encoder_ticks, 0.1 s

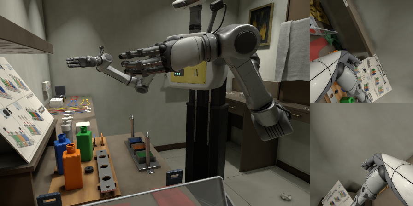R joints -28 45 55 113 -79 43 -123, 410 -560 376, 76 65 -3, 65 -76 -9, 104, tips 9 -10 133, 25 112 135, 7 113 135, -11 113 131. L joints 30 34 6 120 70 -67 96, 663 206 387, 13 -99 0, -94 -13 32, 104, tips 9 10 133, 25 -112 135, 7 -113 135, -11 -113 131. Torso joints 723. Base. Camera 1033 573 361, -74 -65 -20, -66 75 -1
1733,2559,2673,3336,1146,2542,650,104,9,-10,133,25,112,135,7,113,135,-11,113,131,2392,2437,2119,3408,2840,1287,3135,104,9,10,133,25,-112,135,7,-113,135,-11,-113,131,723,0,0,2048

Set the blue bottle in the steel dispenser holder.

1733,2559,2673,3335,1146,2542,650,104,9,-10,133,25,112,135,7,113,135,-11,113,131,2422,2434,2078,3382,2858,1292,3055,104,9,10,133,25,-112,135,7,-113,135,-11,-113,131,723,0,0,2048
